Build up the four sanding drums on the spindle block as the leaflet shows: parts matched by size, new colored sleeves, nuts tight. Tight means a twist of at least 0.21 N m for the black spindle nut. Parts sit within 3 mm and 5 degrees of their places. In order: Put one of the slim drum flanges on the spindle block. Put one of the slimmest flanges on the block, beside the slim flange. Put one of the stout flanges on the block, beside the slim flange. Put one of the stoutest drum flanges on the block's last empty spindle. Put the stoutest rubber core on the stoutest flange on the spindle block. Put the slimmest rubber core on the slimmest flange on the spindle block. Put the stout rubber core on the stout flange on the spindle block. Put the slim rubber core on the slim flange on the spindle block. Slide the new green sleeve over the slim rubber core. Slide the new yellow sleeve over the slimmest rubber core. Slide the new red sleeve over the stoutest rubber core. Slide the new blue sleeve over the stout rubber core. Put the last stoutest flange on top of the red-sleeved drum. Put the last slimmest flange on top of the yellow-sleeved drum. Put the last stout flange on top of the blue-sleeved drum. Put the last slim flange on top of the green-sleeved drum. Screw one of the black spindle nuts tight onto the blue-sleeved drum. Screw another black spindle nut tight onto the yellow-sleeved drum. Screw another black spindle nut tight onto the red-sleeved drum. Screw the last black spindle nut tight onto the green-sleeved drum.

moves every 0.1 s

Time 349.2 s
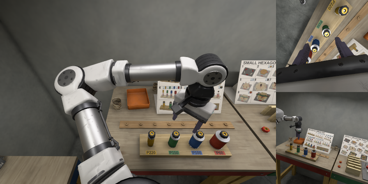C541 R548599312501600501428500570070e458557319 E500541

R500494498
hold
R500500500
hold
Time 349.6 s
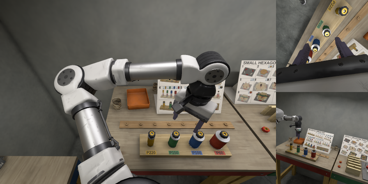C541 R548598311501600500428500570070e458557319 E500541

hold
hold
hold
hold
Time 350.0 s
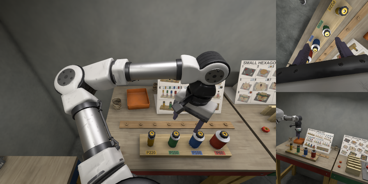C541 R548598311501600500428500570070e458557319 E500541

done
